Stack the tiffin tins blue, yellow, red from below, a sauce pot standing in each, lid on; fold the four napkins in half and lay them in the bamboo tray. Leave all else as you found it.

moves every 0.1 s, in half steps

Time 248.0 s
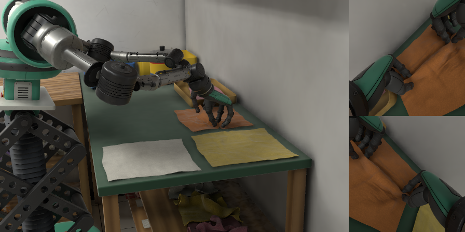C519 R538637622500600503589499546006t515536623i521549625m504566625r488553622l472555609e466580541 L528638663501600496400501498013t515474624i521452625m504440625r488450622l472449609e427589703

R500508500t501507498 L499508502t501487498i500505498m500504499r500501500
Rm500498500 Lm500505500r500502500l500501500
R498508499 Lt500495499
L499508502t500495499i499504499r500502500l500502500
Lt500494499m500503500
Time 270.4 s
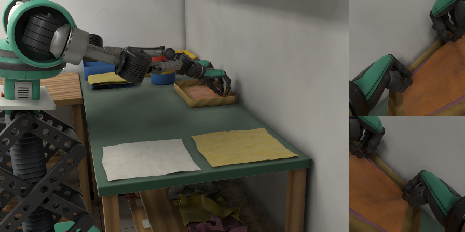C519 R548631700540591514580459544003t515539623i522550626m504562625r488551622l472552609e471582608 L538633741541591507409541501000t515466623i521453625m504449624r488453622l472451609e414587726

hold
R501496498t501505498i499494498r499501500l500502500 Lt500495499i500504499m500499501r499498500l500498500
Rt501499500i499503500m500502500r499507500l500507501 L500496500t500499500i500495501m500493501r499492500l499494500
R500494500t500491501i499514501m500504501r500514501l500511500 L498494499t500505501i500485502m500487501r500483500l499484501
R498496499t500489501i499512499m500504501r501511500l500512500 L498494499t500507501i500484501m500486501r500486500l500481500
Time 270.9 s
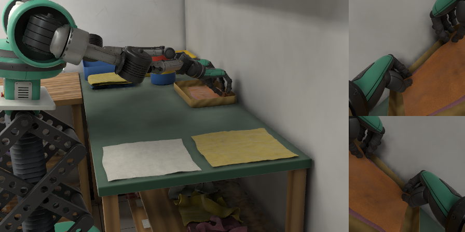C519 R548631700540591514580459544012t515534624i521557626m504565625r487561622l472561610e471582608 L537632741541591507409541500010t515468624i521445626m504440625r487442622l471441610e414587726

R498494499t500490501i500514500r501509499l501508499 L498496499t500507501i500484501r501492499l501487500
Ri500507499r500505499l501507500 L500496500i500491499r500494500l501493499
R500496500i500504500m500501500l500504500 L500494500500500497500
R500496500i500501500
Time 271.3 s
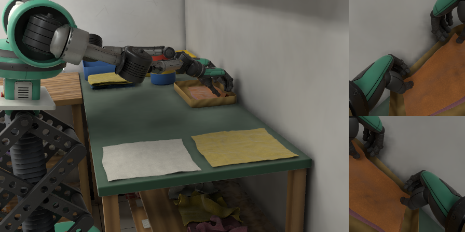C519 R548630700540591514580459544025t515527625i521567625m504567626r488567621l472569609e471582607 L537631741542591507409542500025t515473624i521434625m504433626r487434622l472431609e413587726

R498494499 L498496499
R498494499t500499500i500501500m500501500r500501500l500501500 L498494499t500501500i500499500m500499500r500498500l500499500
R498488499 L498488499
R498478499t500498500i500502500m500502500r500502500l500502500 L497480500499500502500t500502500i500498500m500498500r500498500l500498500
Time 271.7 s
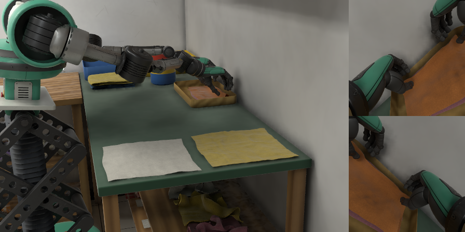C519 R548628700540591514580459544026t515526625i521568625m504568626r488568621l472570609e472582607 L537630741542591507409542500026t515474624i521433625m504432626r487432622l472430609e413587727

R494468498500500503500t500498500i500502500m500502500r500502500l500502500 L496468499500500503500t500502500i500498500r500498500
R491460496499500504500t500498500i500502500m500502500r500502500l500502500e516482484 L492460497499500504500t500502500i500498500m500498500r500498500l500498500e489484522
R486460492498500506500t500497500i500502500m500502500r500503500l500503500 L485458494499500504500t500503500i500497500m500498500r500497500l500498500
R480464491498500506500i500502500m500502500r500502500 L477462491498500506500m500498500
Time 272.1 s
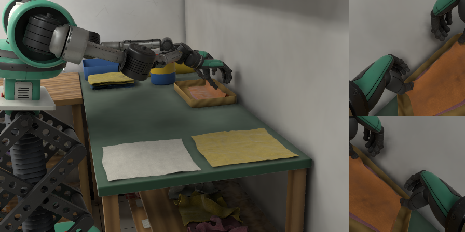C519 R545621699537592513581461544032t515523625i521570625m504570626r488571621l472573609e474579603 L535622740539592506408539500032t515477624i521430625m504430626r487429622l472427609e411584730

R472468488499500509500t500497500i500503500m500503500r500503500l500503500 L473468486497500508500t500503500i500497500m500497500r500497500l500497500
R470470484497500510500i500502500 L470472484497500510500
R468472482497500510500t500497500i500503500m500503500r500503500l500503500 L467474484497502510500t500503500i500497500m500497500r500497500l501497500
R467474484496500509500 L466472483497502510500i500498500
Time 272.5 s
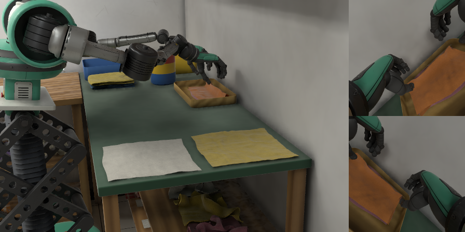C519 R539615696531594512584467544038t515521625i521573625m504573626r488574621l472576609e477578598 L528616737533594505406533500038t515479624i521427625m504427626r487426622l472424609e406583735

R467474484496500509500t500497500i500503500m500503500r500503500l500503500 L466472483497500510500t500504500i500497500m500497500r500497500l500497500
R469472485497500510500 L467472484497500510500t500502500r500499500
R472476485497500510500t500496500i500503500m500503500r500503500l500503500 L472476485497500508500t500504500i500497500m500497500r500497500l500496500
R475480487499500509500t500498500r500501500 L476480488497500508500t500502500l500498500
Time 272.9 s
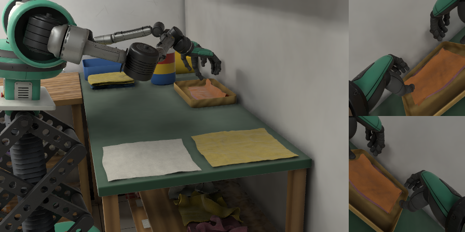C519 R532610693524596510586474545044t515517625i521576625m504577626r488577621l472579609e478577594 L522611734527596503404527499044t515483624i521423625m504423626r487423622l472421609e402582738

R483484490498500506500t500496500i500503500m500503500r500503500l501503500 L481486492498500506500t500504500i500497500m500497500r500496500l500497500
R487488494 L487488494499500504500
R492494497499500502500i500502500 L493494495
hold
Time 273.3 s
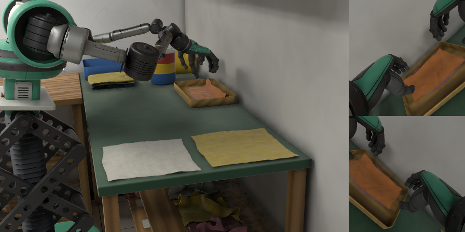C519 R530608691522597509586476545050t514514625i521579625m504579626r487579621l473582609e478576592 L519609733524597503403525499050t515486624i521421625m504421626r487420622l472419609e401581739

hold
hold
R494498484e504496481 L493498483499498502500
R489498463499498502500e507498459 L484498464499496502500
R484500440500496503500e507504434 L474498440499494502500
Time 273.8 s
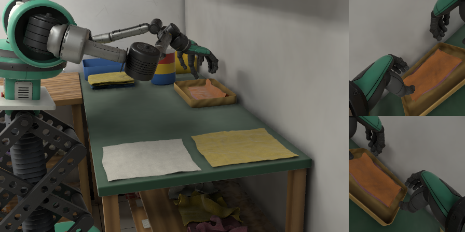C519 R529608688522597509586476545050t514514625i521579625m504579626r487579621l473582609e479576588 L518609729524597502403524497050t515486624i521421625m504421626r487420622l472419609e400582739

R480502425500496503500 L467500425499492502500
R477502415500496503500 L465498419498490503500
R475502414499496504500 L465498419499490504500
R476502417499496504500 L466498417499492504500
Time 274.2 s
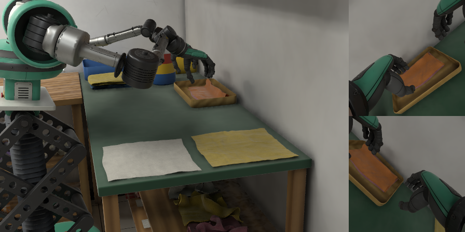C519 R524609672520597510585478548050t514514625i521579625m504579626r487579621l473582609e479578571 L511609713522598503403522491050t515486624i521421625m504421626r487420622l472419609e399585739

R477502418499496504500 L465500419498492503500
R477504415498496503500 L466500417498490503500
R480504415498496503500e476482412 L466502417498490503500e517512480
R480506415499496504500 L469504416498492503500
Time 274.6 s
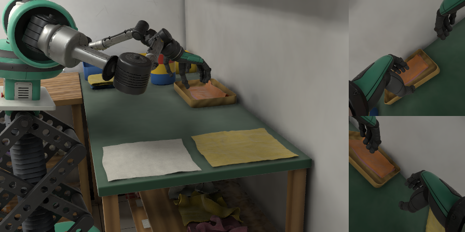C519 R520609655518598510584480550050t514514625i521579625m504579626r487579621l473582609e475576553 L504610696520598503403520484050t515486624i521421625m504421626r487420622l472419609e401589735

R481506416499496504500 L471504416499492504500
R483510417498496503500 L474508415499492504500
R486510416498496503500 L476508417498494503500
R487510415499496504500 L477512415498494503500
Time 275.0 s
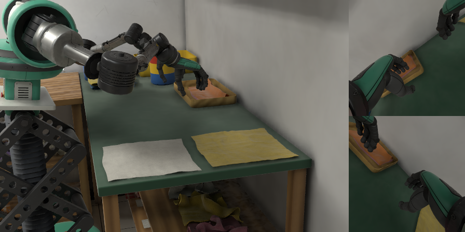C519 R516611637515598510583482553050t514514625i521579625m504579626r488579621l473582609e467571536 L498611679518598503404518478050t515486624i521421625m504421626r487420622l472419609e406593728

R487510415499496504500 L477512415498494503500
R489510416498496503500 L475512414499494504500e536514452
R489512416498496503500 L477510415499494504500e536510449
R489512416499496504500 L477510415499494502500e534512445
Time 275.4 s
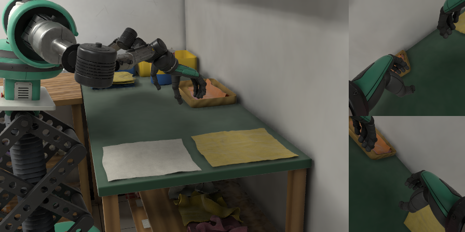C519 R513614619513599509582484555050t514514625i521579625m504579626r488579621l473582609e455563522 L493614661515599503405515474050t515486624i521421625m504421626r487420622l472419609e413596718

R486512416499496504500 L477512415499492502500e530512440
R486512416499496504500 L477514415498492503500
R489510416499496502500 L478510413498494503500
R489512416499496502500 L477512415499494504500
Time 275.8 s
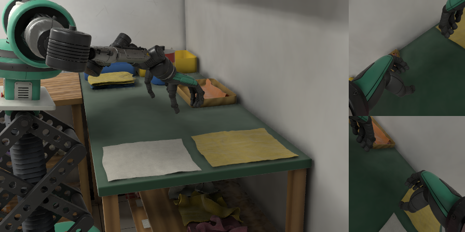C519 R510616602511599509580486558050t514514625i521579625m504579626r488579621l473582609e442551513 L489616643513599502406513469050t515486624i521421625m504421626r487420622l472419609e419599705

R487512418498496503500 L477512418499494504500
R489510426499496504500 L480510425498494503500e522496442
R491508437 L482508436e526480460
R494506454499498502500e470478494 L488506452499496502500e527472475
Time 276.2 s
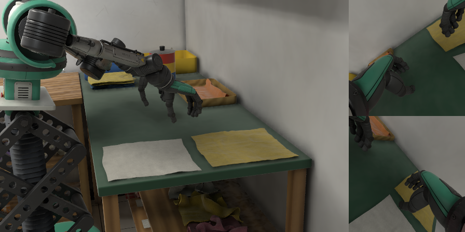C519 R508618586508599509579488560050t514514625i521579625m504579626r488579621l473582609e432541510 L484618628511599502407511465050t515486624i521421625m504421626r487420622l472419609e424598693

R494506467499498502500 L492504467e523474485
R497502483 L496502482e515484493
R500500493
hold
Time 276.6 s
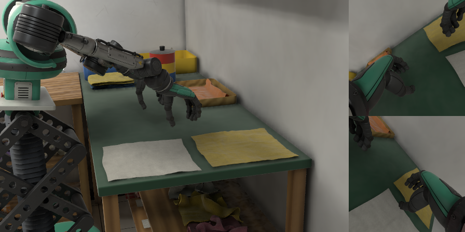C519 R507619582508599509578489561050t514514625i521579625m504579626r488579621l473582609e429539509 L483619623511599502408511463050t515486624i521421625m504421626r487420622l472419609e427594691

hold
hold
hold
R499500502
hold
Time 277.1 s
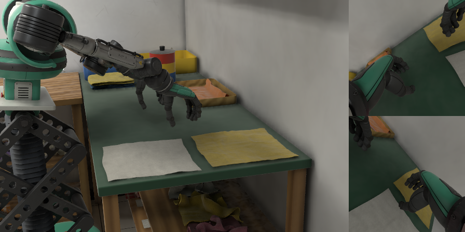C519 R507619582508599508579489561050t514514625i521579625m504579626r488579621l473582609e430539509 L483619623511599502407511464050t515486624i521421625m504421626r487420622l472419609e427594691

R499500502
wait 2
B500499496
B499496482
B498491464
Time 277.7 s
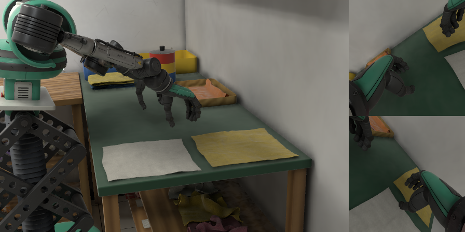C519 R507619580508599508580489559050t514514625i521579625m504579626r488579621l473582609e428539508 L483619621511599501407511465050t515486624i521421625m504421626r487420622l472419609e428594690

B497487448
B496485438
B496485434
B496486437
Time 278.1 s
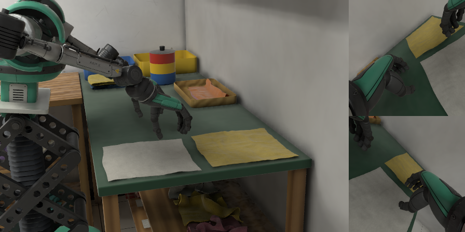C519 R498620552509599507588489545050t514514625i521579625m504579626r488579621l473582609e408539495 L482619597511599500402511481050t515486624i521421625m504421626r487420622l472419609e439594674

B497488448
B498491464
B499496483
hold
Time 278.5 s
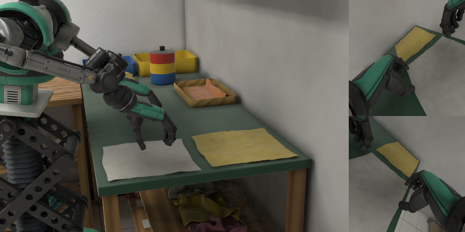C519 R489619535510599506593489535050t514514625i521579625m504579626r488579621l473582609e394539488 L478619581511599499401511492050t515486624i521421625m504421626r487420622l472419609e445594663

hold
hold
hold
hold
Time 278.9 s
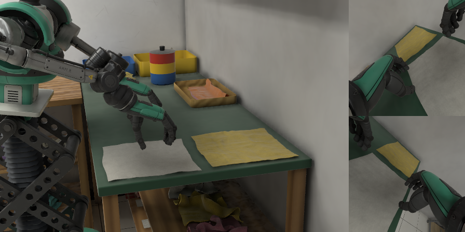C519 R490619536510599506593489535050t514514625i521579625m504579626r488579621l473582609e394539489 L479619582511599499401511492050t515486624i521421625m504421626r487420622l472419609e444594664

R498506499499500502500 L498506499
R499512502499500504500 L500512500499500504500e507492505
R497518500498500506500 L500522500498500506500e511486508
R498524499498500506500 L501528498498500506500e513482509
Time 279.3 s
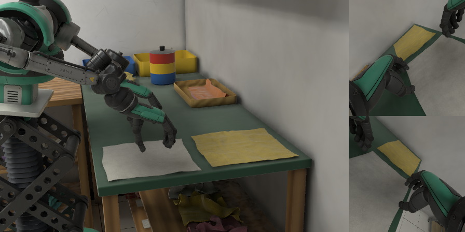C519 R489622535507600505593491535050t514514625i521579625m504579626r488579621l473582609e395540488 L478622582509600498401508492050t515486624i521421625m504421626r487420622l472419609e446593664

R496528499500500507500 L498530499500500507500e511484508
R496528499499500509500 L498528499499500509500e511482508
R496528499497500508500 L498530499497500508500e510484507
R497528500498500506500 L498530499498500506500e504492505
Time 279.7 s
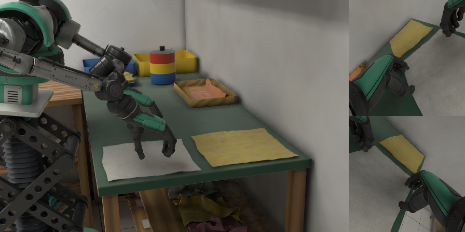C519 R488628535502600504593497536050t514514625i521579625m504579626r488579621l473582609e398543488 L478628581503600497400503492050t515486624i521421625m504421626r487420622l472419609e448589666

R497528500499500504500 L498530499499500504500e499504502
R500528500 L498530499e494510501
R500526500499500502500 L500528500499500502500
R500522500 L500522500
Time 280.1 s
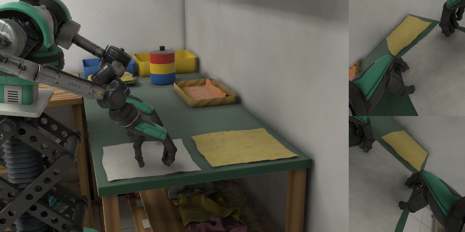C519 R488633535499600504593499536050t514514625i521579625m504579626r488579621l473582609e401546488 L478634581501600497400501492050t515486624i521421625m504421626r487420622l472419609e447591666

R500516500 L500516500
R500510500 L500512500
R500506500
hold
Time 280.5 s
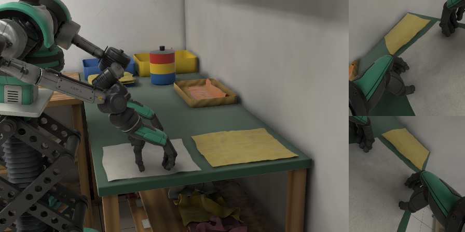C519 R488636535499600503594500535050t514514625i521579625m504579626r488579621l473582609e402547488 L478637581501600497400501492050t515486624i521421625m504421626r487420622l472419609e446592666

hold
hold
L500502500
R499502502 L500504500
R499504502 L500506500
